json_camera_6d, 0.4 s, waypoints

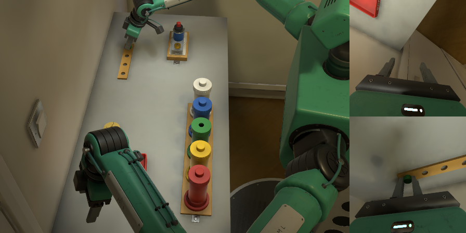R -182 -287 1635, -34 56 76, -20 74 -64, 22. L -205 204 971, -32 70 64, 34 72 -61, 71. Camera 1085, 1 -65 -76
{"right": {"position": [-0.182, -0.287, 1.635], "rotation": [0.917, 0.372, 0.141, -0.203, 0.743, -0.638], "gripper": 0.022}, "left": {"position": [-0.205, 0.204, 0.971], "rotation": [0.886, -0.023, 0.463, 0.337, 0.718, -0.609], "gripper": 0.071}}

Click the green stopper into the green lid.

{"right": {"position": [-0.179, -0.299, 1.613], "rotation": [0.915, 0.377, 0.146, -0.203, 0.741, -0.639], "gripper": 0.014}, "left": {"position": [-0.205, 0.205, 0.971], "rotation": [0.886, -0.023, 0.463, 0.337, 0.718, -0.609], "gripper": 0.071}}
